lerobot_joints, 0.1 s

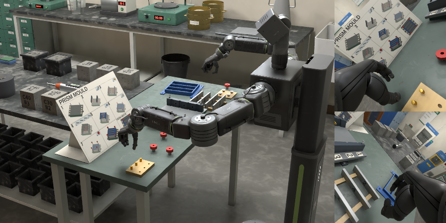R joints 84 79 -80 98 87 -57 4, 532 -406 955, 0 0 -100, 97 26 0, 11, tips 14 23 91, 14 56 91, 6 37 63, -8 34 56, -18 32 50. L joints 76 79 -81 97 84 -48 4, 532 404 899, 0 0 -100, -97 26 0, 34, tips 13 -16 104, 20 -62 105, 6 -63 106, -9 -34 55, -18 -33 50. Torso joints 655. Base. Camera -427 1819 1815, 44 -80 -41, -88 -48 -1
{"right_j1.pos": 84.4, "right_j2.pos": 79.2, "right_j3.pos": -80.2, "right_j4.pos": 97.9, "right_j5.pos": 87.0, "right_j6.pos": -57.4, "right_j7.pos": 4.2, "right_grip.pos": 13, "right_thumb_x.pos": 14.3, "right_thumb_y.pos": 23.1, "right_thumb_z.pos": 90.8, "right_index_x.pos": 14.4, "right_index_y.pos": 55.9, "right_index_z.pos": 91.3, "right_middle_x.pos": 5.6, "right_middle_y.pos": 36.6, "right_middle_z.pos": 62.5, "right_ring_x.pos": -8.4, "right_ring_y.pos": 33.8, "right_ring_z.pos": 55.6, "right_little_x.pos": -18.3, "right_little_y.pos": 32.4, "right_little_z.pos": 49.8, "left_j1.pos": 76.3, "left_j2.pos": 79.1, "left_j3.pos": -81.4, "left_j4.pos": 97.4, "left_j5.pos": 84.3, "left_j6.pos": -48.3, "left_j7.pos": 4.3, "left_grip.pos": 42, "left_thumb_x.pos": 12.7, "left_thumb_y.pos": -15.8, "left_thumb_z.pos": 104.4, "left_index_x.pos": 19.7, "left_index_y.pos": -62.3, "left_index_z.pos": 105.1, "left_middle_x.pos": 5.6, "left_middle_y.pos": -62.8, "left_middle_z.pos": 105.6, "left_ring_x.pos": -8.6, "left_ring_y.pos": -33.9, "left_ring_z.pos": 55.2, "left_little_x.pos": -18.2, "left_little_y.pos": -33.0, "left_little_z.pos": 49.8, "t1.pos": 655.4, "forward.pos": 0.0, "left.pos": 0.0, "turn_left.pos": 0.0}

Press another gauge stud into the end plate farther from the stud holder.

{"right_j1.pos": 84.5, "right_j2.pos": 79.1, "right_j3.pos": -80.2, "right_j4.pos": 98.1, "right_j5.pos": 86.7, "right_j6.pos": -57.6, "right_j7.pos": 4.5, "right_grip.pos": 14, "right_thumb_x.pos": 15.0, "right_thumb_y.pos": 22.8, "right_thumb_z.pos": 90.5, "right_index_x.pos": 14.3, "right_index_y.pos": 55.2, "right_index_z.pos": 91.9, "right_middle_x.pos": 5.6, "right_middle_y.pos": 36.7, "right_middle_z.pos": 61.8, "right_ring_x.pos": -8.4, "right_ring_y.pos": 33.9, "right_ring_z.pos": 55.2, "right_little_x.pos": -18.1, "right_little_y.pos": 32.4, "right_little_z.pos": 49.9, "left_j1.pos": 76.2, "left_j2.pos": 79.2, "left_j3.pos": -81.5, "left_j4.pos": 97.0, "left_j5.pos": 84.7, "left_j6.pos": -48.2, "left_j7.pos": 3.8, "left_grip.pos": 42, "left_thumb_x.pos": 12.9, "left_thumb_y.pos": -16.0, "left_thumb_z.pos": 104.4, "left_index_x.pos": 19.8, "left_index_y.pos": -62.3, "left_index_z.pos": 105.1, "left_middle_x.pos": 5.6, "left_middle_y.pos": -62.7, "left_middle_z.pos": 105.5, "left_ring_x.pos": -8.6, "left_ring_y.pos": -33.9, "left_ring_z.pos": 55.3, "left_little_x.pos": -18.0, "left_little_y.pos": -33.0, "left_little_z.pos": 49.9, "t1.pos": 655.4, "forward.pos": -0.1, "left.pos": -39.6, "turn_left.pos": 0.0}
